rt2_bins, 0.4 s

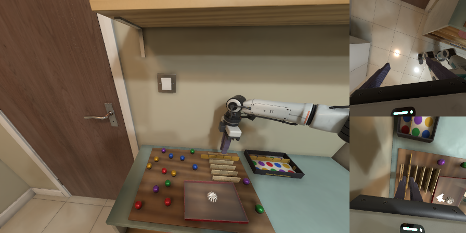R 472 -424 80, 0 -1 -100, -90 44 0, 14. L 271 400 196, 0 0 -100, 0 -100 0, 128. Base. Head -21 30. Camera 155 -32 530, 81 -31 -50, -36 -93 0

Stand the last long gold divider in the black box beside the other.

0 130 133 115 128 128 128 228 128 128 128 128 128 128 0 128 128 128 128 128
